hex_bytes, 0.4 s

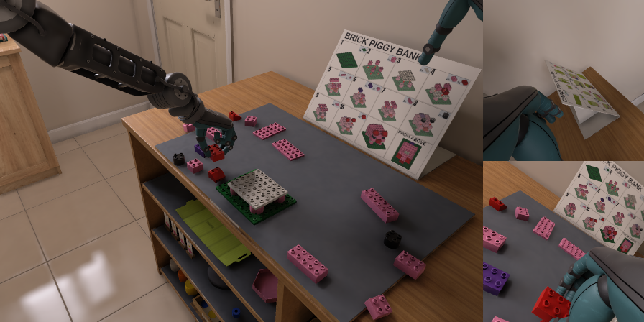R -72 532 803, 1 100 0, 86 -1 50, 26, tips 15 26 124, 23 67 125, 6 66 125, -10 42 57. L 313 208 515, 0 100 0, -60 0 80, 96, tips 15 12 123, 21 -106 124, 4 -106 125, -13 -107 122. Base. Camera 614, -1 58 82, 100 1 0

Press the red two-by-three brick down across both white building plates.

43993B8127F5802732E30800800800800800800800800800800800800800800800800800800000800800800800800800800800800800800800800800800
